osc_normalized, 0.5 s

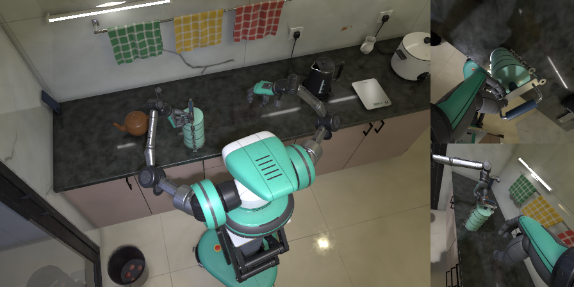R 369 -186 1280, 14 11 -98, 76 62 17, 36, tips 15 21 124, 24 72 125, 6 72 125, -10 40 66, -21 39 59. L 524 85 1125, -24 -92 -30, -11 -28 95, 0, tips 14 -40 124, 22 -54 124, 4 -54 124, -10 -43 56, -22 -42 50. Base. Camera -447 374 2518, 48 -21 -85, -41 -91 -1

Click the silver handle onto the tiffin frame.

[0.000, 0.000, 0.000, 0.000, 0.000, 0.000, 0.24, 0.000, 0.000, 0.000, 0.000, 0.000, 0.000, 0.000, 0.000, 0.000, 0.000, 0.000, 0.000, 0.000, 0.000, 0.000, -0.001, 0.001, -0.022, 0.000, 0.000, 0.000, 1.00, 0.015, -0.013, -0.009, 0.003, -0.015, 0.006, 0.005, 0.002, 0.000, 0.000, 0.000, 0.000, 0.000, 0.000, 0.000, 0.000, 0.000, 0.000]
